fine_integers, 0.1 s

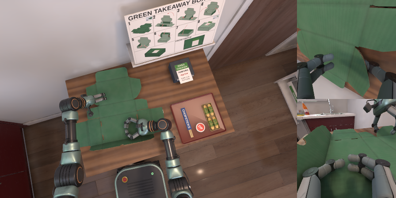R 511 -22 17, 12 93 -35, 99 -12 2, 5, tips 0 -12 130, 12 11 130, -12 10 129. L 709 97 24, 23 -41 -88, -6 90 -43, 59, tips 0 39 136, 12 -36 137, -12 -36 137. Base. Camera 418 -143 1147, 21 -4 -98, -20 -98 0
51091,-2242,1696,-15661,-14097,-11059,511,0,-1199,12974,1152,1086,13034,-1151,958,12935,70916,9656,2429,-1558,28499,-6337,5875,0,3936,13603,1151,-3649,13693,-1151,-3649,13693,0,0,0

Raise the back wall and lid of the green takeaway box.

50855,-2339,95,-15770,-14009,-10791,1013,0,-1189,12975,1151,1114,13050,-1152,1872,13613,70207,8542,2507,251,28571,-6913,5738,0,3735,13604,1151,-3648,13699,-1151,-3648,13699,-2,-9,0
